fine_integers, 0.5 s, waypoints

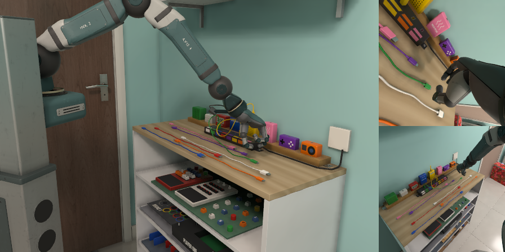R 347 -605 47, -21 -23 -95, 74 -67 0, 9, tips 18 30 107, 18 64 108, 7 43 74. Base. Camera -671 -816 376, 89 39 -24, 41 -91 1
34682,-60452,4693,27276,12118,-4319,867,1788,3005,10663,1759,6396,10791,660,4348,7405,0,0,0

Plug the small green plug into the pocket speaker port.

34421,-60342,899,27356,12143,-4173,1159,1788,2805,10663,1759,6596,10791,657,4363,7285,5,0,-2
